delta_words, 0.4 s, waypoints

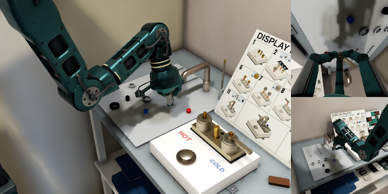R 58 629 855, 19 90 40, -5 -40 92, 14, tips 0 -14 151, 14 8 152, -14 8 151. Base. Camera 693, -2 59 80, 100 4 0

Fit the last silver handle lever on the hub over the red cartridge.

R right 33 up 42 near 47 tipnear 13 ccw 20 tipright 3 close 4t501521488i470482476m528487481 B500500500
